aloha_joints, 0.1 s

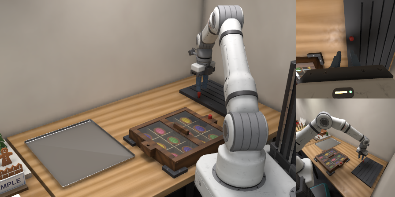R joints 103 48 77 0 55 -35, -81 -630 92, 0 0 -100, -93 -38 0, 28. Torso joints 540. Base. Camera 611 861 869, -25 -85 -46, -96 28 1
[1.792, 0.838, 1.351, 0.001, 0.957, -0.608, 0.25, 0.540, 0.000, 0.000, 0.000]

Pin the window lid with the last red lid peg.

[1.792, 0.930, 1.201, 0.001, 1.008, -0.608, 0.25, 0.540, 0.000, 0.000, 0.000]
